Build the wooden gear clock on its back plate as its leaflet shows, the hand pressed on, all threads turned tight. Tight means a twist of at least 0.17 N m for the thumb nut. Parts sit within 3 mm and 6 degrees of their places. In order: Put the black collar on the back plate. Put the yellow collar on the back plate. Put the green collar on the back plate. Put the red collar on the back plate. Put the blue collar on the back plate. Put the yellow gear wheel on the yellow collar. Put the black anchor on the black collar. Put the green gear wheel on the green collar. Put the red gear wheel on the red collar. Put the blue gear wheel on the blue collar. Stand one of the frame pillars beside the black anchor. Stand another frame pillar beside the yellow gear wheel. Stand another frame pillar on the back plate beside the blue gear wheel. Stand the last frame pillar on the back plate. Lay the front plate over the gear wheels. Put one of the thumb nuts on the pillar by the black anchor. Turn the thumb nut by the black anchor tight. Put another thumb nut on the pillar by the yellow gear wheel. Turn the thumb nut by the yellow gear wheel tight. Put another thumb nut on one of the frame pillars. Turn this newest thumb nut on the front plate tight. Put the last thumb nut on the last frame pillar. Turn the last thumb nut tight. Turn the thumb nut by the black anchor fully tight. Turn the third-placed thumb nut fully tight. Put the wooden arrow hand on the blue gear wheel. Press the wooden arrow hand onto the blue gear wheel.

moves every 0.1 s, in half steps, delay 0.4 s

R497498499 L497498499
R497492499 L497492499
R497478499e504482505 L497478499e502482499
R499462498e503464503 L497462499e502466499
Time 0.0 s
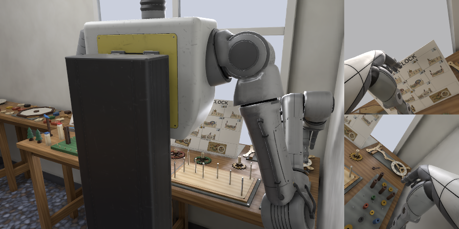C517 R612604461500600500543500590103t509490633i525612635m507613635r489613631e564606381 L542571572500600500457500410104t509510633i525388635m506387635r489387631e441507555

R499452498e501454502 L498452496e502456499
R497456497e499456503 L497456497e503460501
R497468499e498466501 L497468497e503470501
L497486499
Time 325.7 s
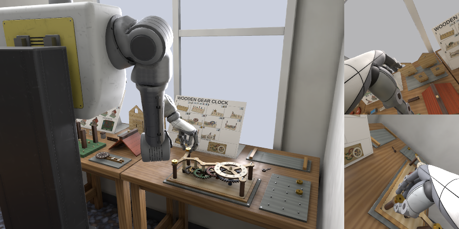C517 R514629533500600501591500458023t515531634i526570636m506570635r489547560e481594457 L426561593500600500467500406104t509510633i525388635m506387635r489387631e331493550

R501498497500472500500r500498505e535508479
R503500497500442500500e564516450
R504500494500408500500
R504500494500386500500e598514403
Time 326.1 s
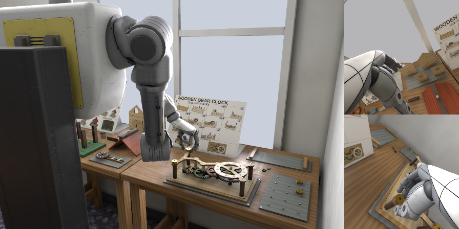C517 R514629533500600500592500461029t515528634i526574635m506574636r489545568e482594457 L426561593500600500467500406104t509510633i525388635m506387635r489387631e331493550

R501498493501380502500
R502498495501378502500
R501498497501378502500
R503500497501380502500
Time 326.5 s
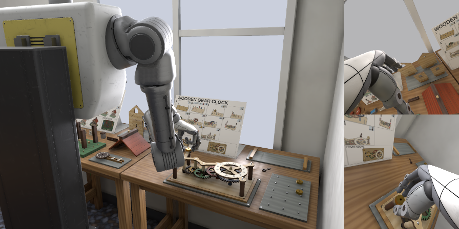C517 R514629533500600500599500517029t515528634i526573635m506573636r489543571e497598442 L426561593500600500467500406104t509510633i525388635m506387635r489387631e331493550

R503498497502380504500
R503498497502378504500e659408475
R501496497502378504500
R503496497502380504500
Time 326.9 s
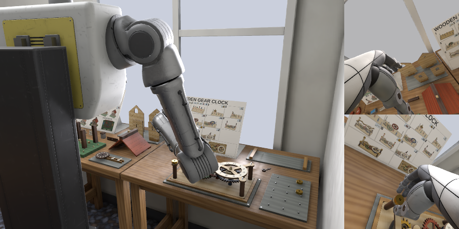C517 R514629532501600499553501585029t515528634i526573635m506573636r489543571e521593426 L426561593500600500467500406104t509510633i525388635m506387635r489387631e331493550

R504496498500380504500
R506496500500382504500e600354599
R507494501500388504500
R504494500499388503500
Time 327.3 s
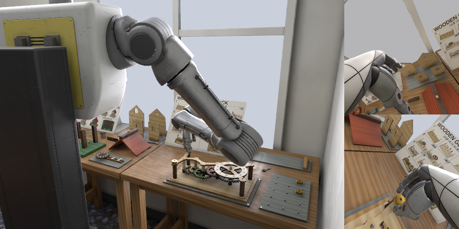C517 R514630532502600499460501592029t515528634i526573635m506573636r489543571e552572427 L427561593500600500467500406104t509510633i525388635m506387635r489387631e331493550

R501490502499384503500
R496490502499380503500
R494492502497378503500
R496494502496378502500
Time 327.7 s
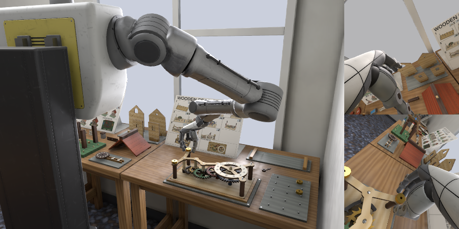C517 R515630532502600500411502545029t515528634i526573635m506573636r489543571e565548446 L427561593500600500467500406104t509510633i525388635m507387635r489387631e331493550

R496496502498378501500
R496496500497380499500e436486602
R496496500497378499500e437478593
R497494499498378496500
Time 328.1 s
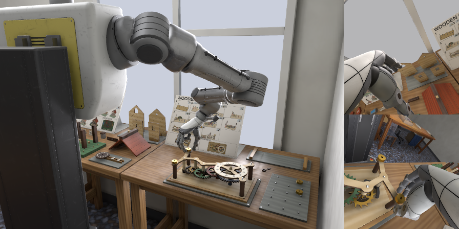C517 R515630532500600501412500453029t515528634i526573635m506573636r489543571e557546467 L427561593500600500467500406104t509510633i525388635m506387635r489387631e331493550

R497496499499380498500
R499496498499404498500
R500496500499448498500
hold
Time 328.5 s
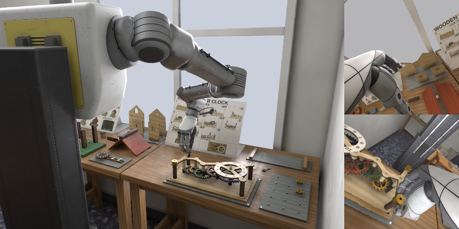C517 R515629533499600501467500406029t515528634i526573635m506573636r489543571e547543484 L427561593500600500467500406104t509510633i525388635m506387635r489387631e331493550

hold
hold
R501498497t501504500i500498501m501496500
Rt501505500i500496501m501494500
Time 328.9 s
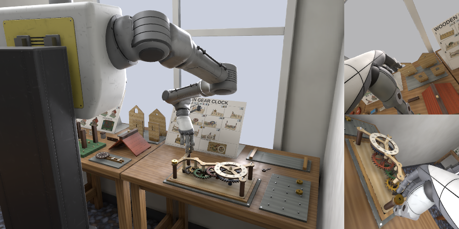C517 R514629533500600500510500401029t515528634i526573635m506573636r489543571e543542488 L426561593500600500467500406104t509510633i525388635m506387635r489387631e331493550

Rt501505500i500496500
Rt501505500i500493500m500494500
Rt500502500i500493500m500499500
Rt500500499
